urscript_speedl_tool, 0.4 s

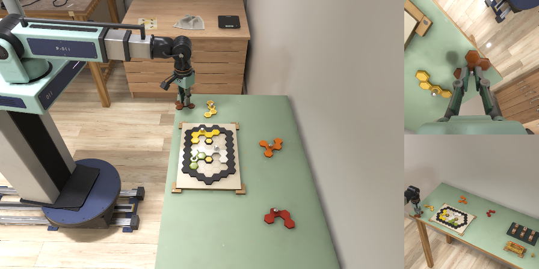R -68 722 894, 0 100 0, -74 0 67, 13. Base. Camera 1606, 0 72 70, 100 0 0

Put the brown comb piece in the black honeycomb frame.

speedl(in_tool([0.022, -0.081, -0.100, 0.00, 0.01, 0.40]), a=5)
rq_move(255)
set_base([0.000, 0.000, 0.000])
